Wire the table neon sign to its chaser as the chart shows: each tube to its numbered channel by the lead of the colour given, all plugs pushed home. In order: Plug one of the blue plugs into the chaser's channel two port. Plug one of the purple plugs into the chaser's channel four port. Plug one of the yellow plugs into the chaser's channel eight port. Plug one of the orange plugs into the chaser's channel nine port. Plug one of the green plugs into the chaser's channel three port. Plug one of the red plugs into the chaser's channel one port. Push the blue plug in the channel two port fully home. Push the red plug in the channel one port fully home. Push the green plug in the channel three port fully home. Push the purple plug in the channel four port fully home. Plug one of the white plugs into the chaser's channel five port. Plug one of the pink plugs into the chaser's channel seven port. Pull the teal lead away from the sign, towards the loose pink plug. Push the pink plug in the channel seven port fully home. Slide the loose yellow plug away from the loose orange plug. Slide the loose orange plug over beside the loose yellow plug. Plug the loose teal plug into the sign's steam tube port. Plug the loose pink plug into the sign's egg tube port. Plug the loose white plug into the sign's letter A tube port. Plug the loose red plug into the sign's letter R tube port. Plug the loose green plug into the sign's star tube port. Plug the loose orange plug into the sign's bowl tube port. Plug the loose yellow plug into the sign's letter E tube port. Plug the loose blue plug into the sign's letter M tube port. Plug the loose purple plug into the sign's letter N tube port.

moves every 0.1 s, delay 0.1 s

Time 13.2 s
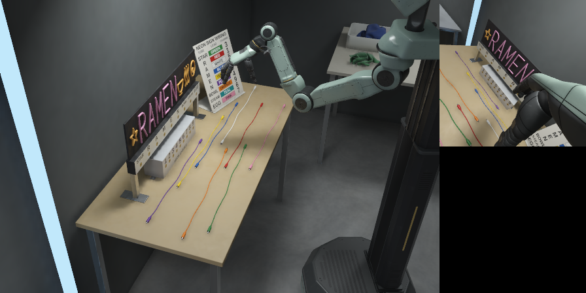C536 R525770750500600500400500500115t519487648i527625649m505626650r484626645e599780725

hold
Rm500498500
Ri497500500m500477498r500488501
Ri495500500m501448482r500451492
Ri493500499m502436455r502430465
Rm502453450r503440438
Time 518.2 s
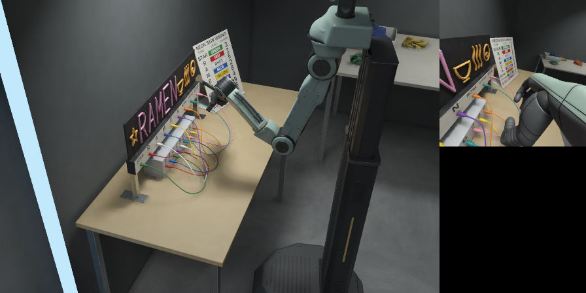C536 R494798740460589521541497591025t522526629i522586631m508552589r487548580e572803676

hold
hold
hold
hold
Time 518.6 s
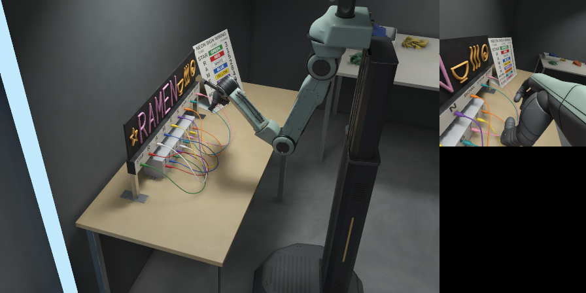C536 R496797739461590521541496591025t522526629i522586631m508552589r487548580e572803676

hold
hold
hold
hold
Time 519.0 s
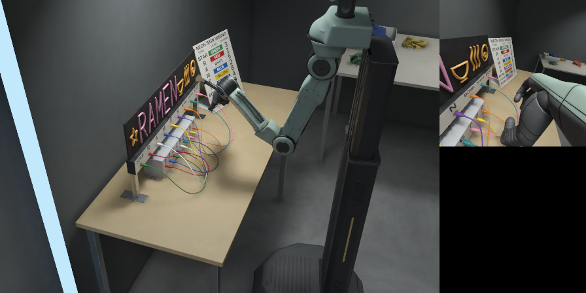C536 R496797739461590521541496591025t522526629i522586631m508552589r487548580e572803676

hold
hold
hold
hold
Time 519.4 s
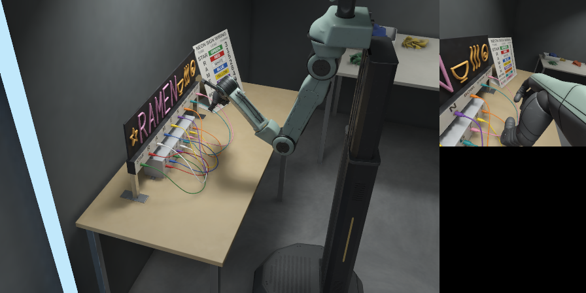C536 R496797739461590521541496591025t522526629i522586631m508552589r487548580e572803676

done
